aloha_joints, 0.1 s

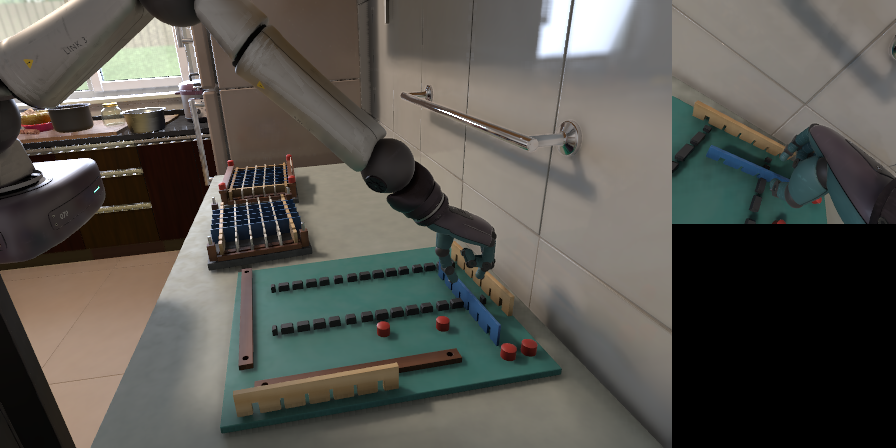R joints 8 66 -2 68 45 6 -46, 759 -84 76, 9 0 -100, 99 -9 9, 16, tips 15 25 124, 15 69 126, 6 44 74, -10 40 66, -21 39 59. Torso joints 740. Base. Camera 490 -651 437, 10 91 -40, 99 -13 -6
[0.143, 1.156, -0.026, 1.182, 0.789, 0.100, -0.811, 0.17, 0.015, 0.025, 0.124, 0.015, 0.069, 0.126, 0.006, 0.044, 0.074, -0.010, 0.040, 0.066, -0.021, 0.039, 0.059, 0.740, 0.000, 0.000, 0.000]

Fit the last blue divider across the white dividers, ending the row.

[0.145, 1.161, -0.022, 1.180, 0.789, 0.092, -0.814, 0.17, 0.015, 0.025, 0.124, 0.015, 0.069, 0.125, 0.006, 0.044, 0.074, -0.010, 0.040, 0.066, -0.021, 0.039, 0.059, 0.740, 0.000, 0.000, 0.000]
